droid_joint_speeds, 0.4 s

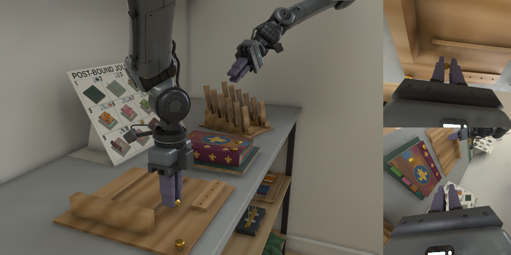R joints 5 75 -44 130 -21 0 133, 337 -145 1061, 30 79 -54, 16 52 84, 13. L joints 62 54 -109 105 -52 -26 -49, 332 290 861, -1 0 -100, -7 -100 0, 17. Torso joints 662. Base. Camera 23 872 1220, 39 -87 -29, -91 -41 -1

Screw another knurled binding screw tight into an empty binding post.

[0.00, 0.00, 0.00, 0.00, 0.00, 0.00, 0.00, 0.86, -0.06, 0.00, 0.01, -0.11, 0.08, 0.03, 0.03, 0.89, 0.000, 0.000, 0.000, 0.000]
